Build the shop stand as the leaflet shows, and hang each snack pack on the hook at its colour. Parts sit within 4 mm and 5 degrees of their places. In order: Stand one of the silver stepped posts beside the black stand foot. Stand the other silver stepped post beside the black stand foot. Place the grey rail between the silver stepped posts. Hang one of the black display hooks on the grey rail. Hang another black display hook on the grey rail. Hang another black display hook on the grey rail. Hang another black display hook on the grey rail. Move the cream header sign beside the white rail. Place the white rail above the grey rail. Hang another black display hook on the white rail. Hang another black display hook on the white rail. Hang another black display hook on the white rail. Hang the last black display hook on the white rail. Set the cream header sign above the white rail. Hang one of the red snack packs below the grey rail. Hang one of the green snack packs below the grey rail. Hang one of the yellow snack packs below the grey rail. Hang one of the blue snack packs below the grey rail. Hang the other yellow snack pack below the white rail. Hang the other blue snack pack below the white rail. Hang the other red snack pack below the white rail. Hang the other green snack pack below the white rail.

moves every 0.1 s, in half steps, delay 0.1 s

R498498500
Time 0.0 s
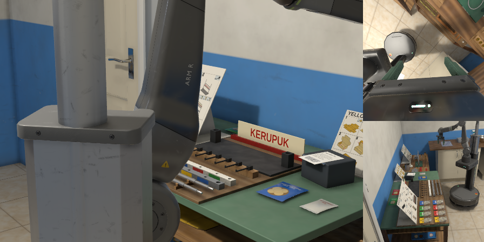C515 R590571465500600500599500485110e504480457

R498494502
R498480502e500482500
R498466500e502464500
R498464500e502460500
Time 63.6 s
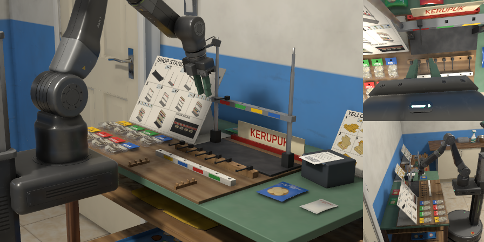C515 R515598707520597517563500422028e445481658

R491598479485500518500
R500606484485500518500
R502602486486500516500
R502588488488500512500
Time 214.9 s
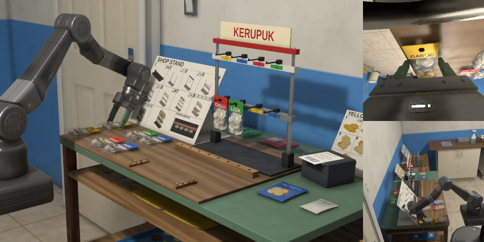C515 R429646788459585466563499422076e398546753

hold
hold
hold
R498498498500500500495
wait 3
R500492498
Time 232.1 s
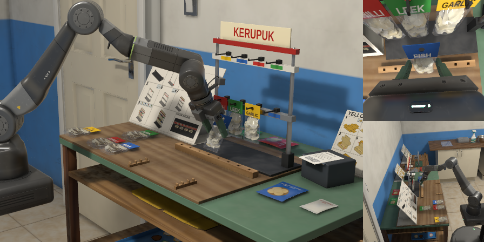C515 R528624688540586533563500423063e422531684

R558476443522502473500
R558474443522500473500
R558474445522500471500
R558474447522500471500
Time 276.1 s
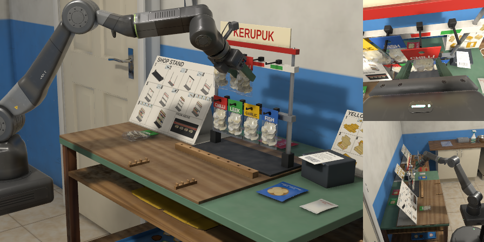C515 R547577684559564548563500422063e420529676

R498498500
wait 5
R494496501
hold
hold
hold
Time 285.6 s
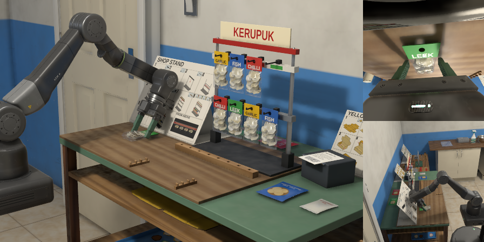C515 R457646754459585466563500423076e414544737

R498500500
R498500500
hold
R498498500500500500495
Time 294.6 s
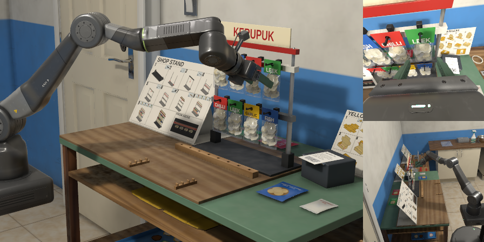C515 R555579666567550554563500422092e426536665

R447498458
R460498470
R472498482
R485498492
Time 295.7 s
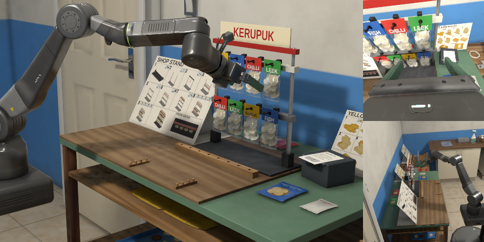C515 R545579659567551555563500423109e420531662

R486482530505500493460
R478470556508500489460
R474460573512500486460
R477462578512500486460
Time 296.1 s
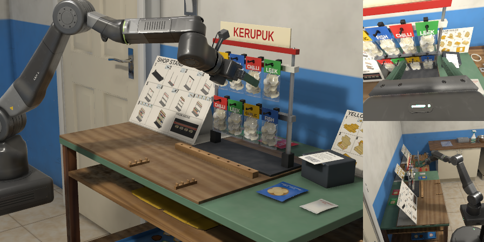C515 R543574668570543557563500423074e414526667

R491470567510500487460
R509482554507500493460
R519490537503500496460
R519496523500500498460
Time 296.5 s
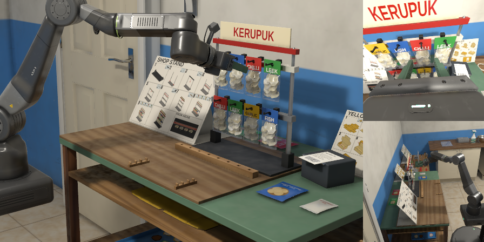C515 R542569681573534559563500422033e412524671

R512496514500500500471
R503498506
hold
hold
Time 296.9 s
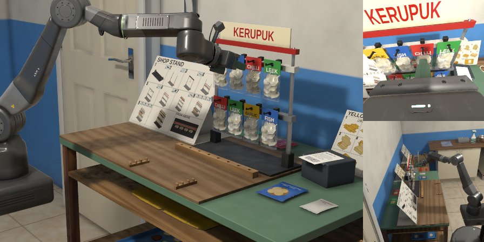C515 R545569684573534559563500422000e414525672

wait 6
R502496502
R505496507
R507498509
R509498509
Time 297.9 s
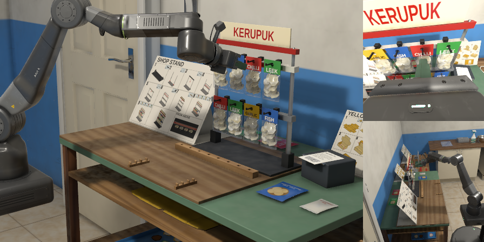C515 R546569685573534559563500422000e415525672

R511498510
R511496512
R509496511
R505496509
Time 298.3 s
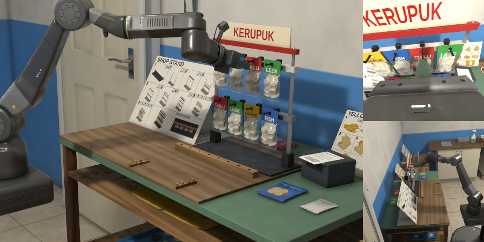C515 R549569687573534559563500422000e417527673

R501494504
R498490502
R498490500
R498490500
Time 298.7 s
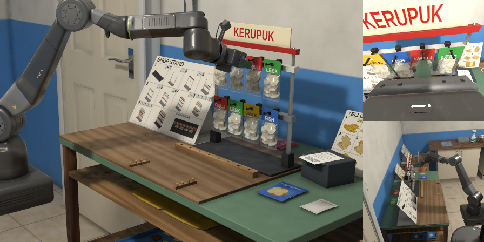C515 R550568688573534559563500422000e417527673

R496492499
R496490501
R496490501
R496492501
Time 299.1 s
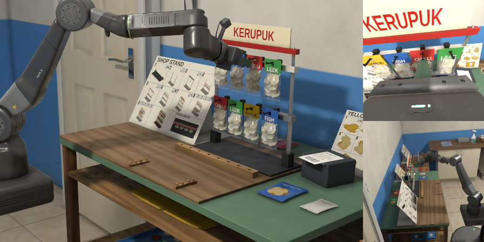C515 R550566688573534559563500422000e417527673

hold
R498494500
hold
hold
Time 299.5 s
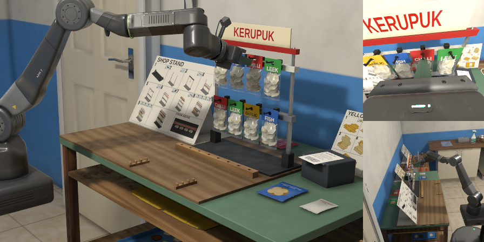C515 R550566688573535559563500422000e417527673

R496498499
R496500501
R496502501
R496502501
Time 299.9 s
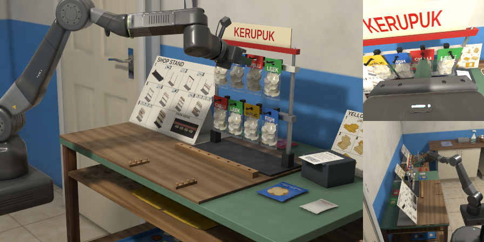C515 R550566688573534559563500422000e417527673

R498502500
R498502500
R496504499
R496504499
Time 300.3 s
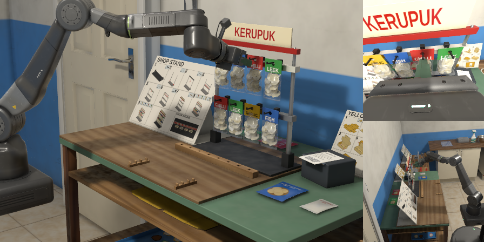C515 R550567688573534559563500422000e417527673

R498504500
R498504502
R496504501
R496502501
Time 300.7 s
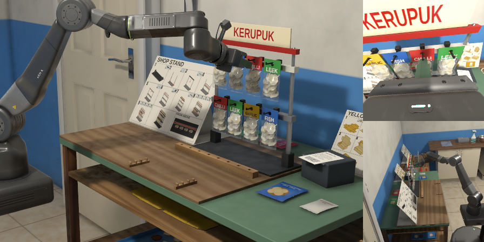C515 R550568688573534559563500422000e417527673

hold
hold
hold
hold
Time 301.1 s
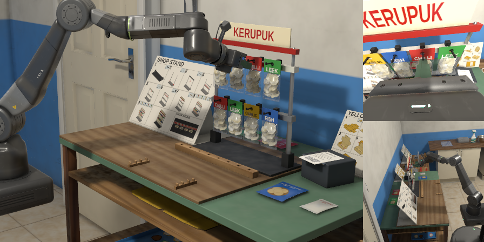C515 R550569688573534559563500422000e417527673

R493498495
R485498490
R476498485
R469500479500500498500
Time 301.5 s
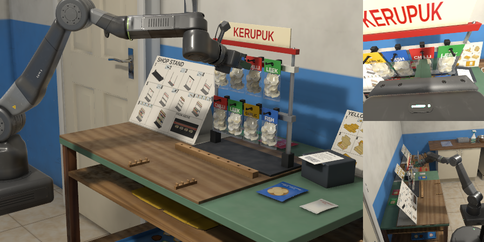C515 R549569686573534559563500422000e415526672

R467512475503500496500
R471530478507500493500
R478556485510500489500
R483576490512500486500
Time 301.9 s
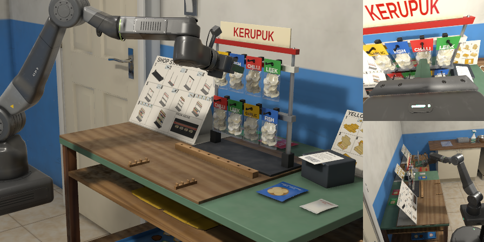C515 R543574681574529560563500422000e413525669

R489588492515500482500
R491590493515500482500
R491590495515498482500
R492584499515498482500
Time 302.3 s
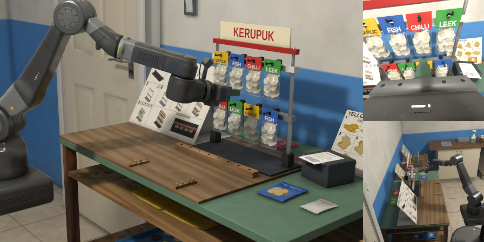C515 R541593680577513562563500422000e422533662

R502568502512500486500
R509546509508500489500
R518524519
R521508523
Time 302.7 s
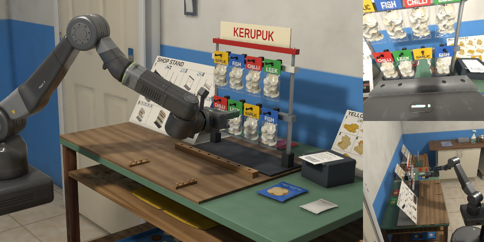C515 R542607681578501563563500422000e430542659

R518500519
R511496510500500498500
R503498505
hold
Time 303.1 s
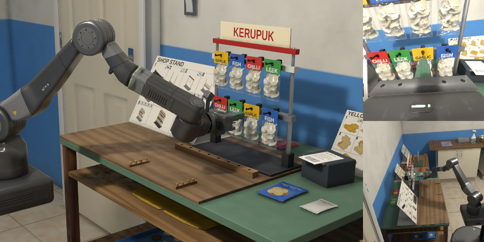C515 R546607684577500563563500423000e432543660

hold
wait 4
R499496504
R503496506
R507498509
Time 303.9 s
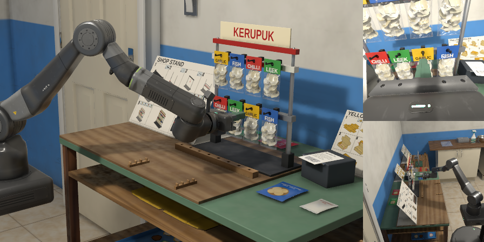C515 R547607685578500563563500422000e432544661

R511498512
R511498512
R511498512
R509496509
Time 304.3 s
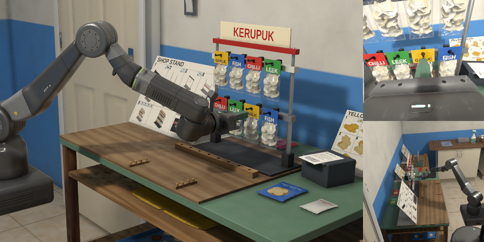C515 R550608687577500563563500423000e434545662

R507494507
R501492504
R498492502
R496490499
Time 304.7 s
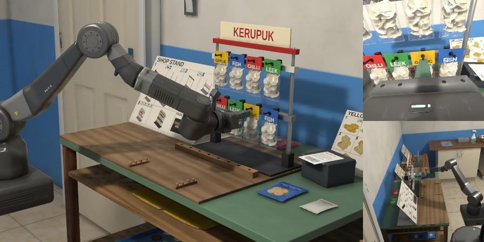C515 R551607688578500563563500422000e434545663

R498490500
R498490502
R498490502
R496492499
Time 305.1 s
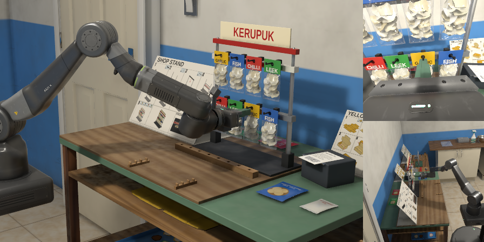C515 R551605688578500563563500422000e433544663

R496492499
hold
hold
hold
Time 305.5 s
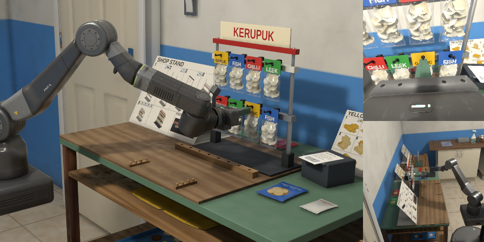C515 R551604688578500563563500422000e433544663

hold
hold
R498500500
R498502500
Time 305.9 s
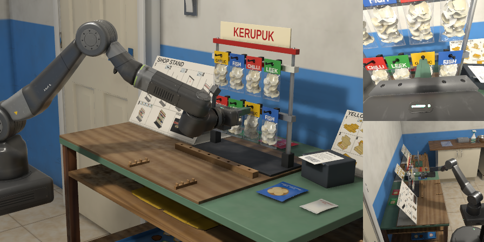C515 R551604688578500563563500422000e433544663

R498502500
R496500501
R496502501
R498502502
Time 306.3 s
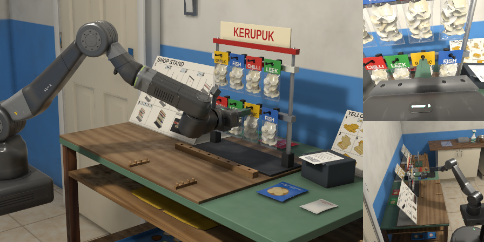C515 R551605688578500563563500422000e433544663

R498502500
R496502499
R496504499
R498504500
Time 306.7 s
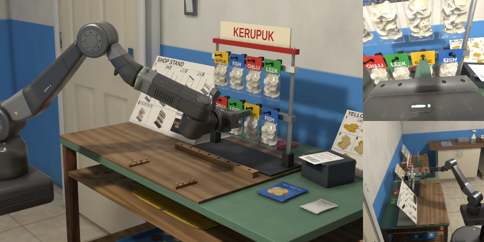C515 R551607688578500563563500422000e434545663

R498502500
R498500502
hold
hold
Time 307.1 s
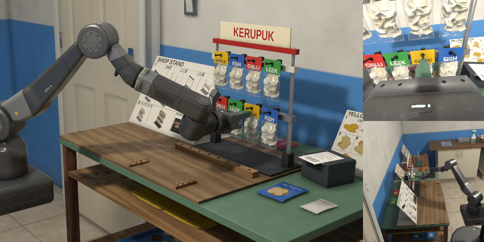C515 R551607688578500563563500422000e434546663

R496498499
hold
R494498497
R491498495
